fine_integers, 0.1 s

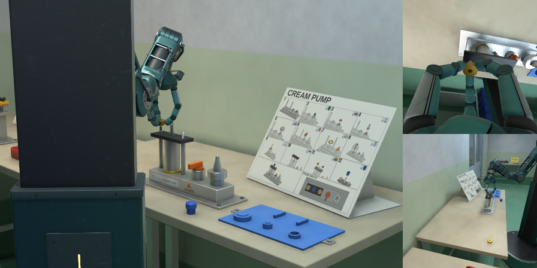R 541 -135 1037, 0 0 -100, -93 -36 0, 23, tips 0 -19 152, 18 10 152, -18 10 152. Base. Camera -1263 -174 1397, 98 -4 -22, -4 -100 0
54066,-13533,103676,-25873,17774,-22,2342,0,-1903,15211,1779,1027,15189,-1772,1023,15221,0,0,0

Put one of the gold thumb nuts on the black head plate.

54073,-13539,103181,-25867,17780,-21,881,0,-884,14741,547,287,14560,-472,123,14521,0,0,0
